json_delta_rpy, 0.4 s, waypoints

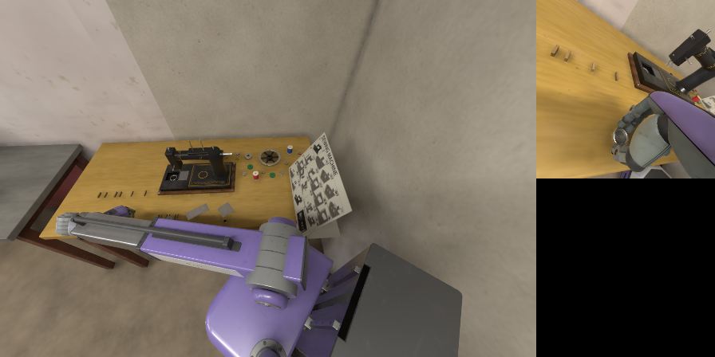R 755 170 832, 0 0 -100, 13 -99 0, 24, tips 15 25 122, 24 64 123, 6 65 123, -8 30 71, -17 31 63. Base. Head -55 53. Camera -1 111 1669, 34 -49 -80, -82 -57 0

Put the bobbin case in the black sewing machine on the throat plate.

{"arm": {"position": {"x": 0.0, "y": 0.3, "z": 8.8}, "grip": 0.10, "thumb": {"thumb_x": 1.0, "thumb_y": 6.3, "thumb_z": -1.2}, "index": {"index_x": 0.0, "index_y": -3.0, "index_z": 0.0}, "middle": {"middle_x": -0.1, "middle_y": -2.6, "middle_z": -0.8}, "ring": {"ring_x": -0.1, "ring_y": -0.2, "ring_z": -1.4}, "little": {"little_x": 1.0, "little_y": 0.0, "little_z": 1.0}}, "base": {"forward": -0.1, "left": -0.1, "turn_left": 0.0}}
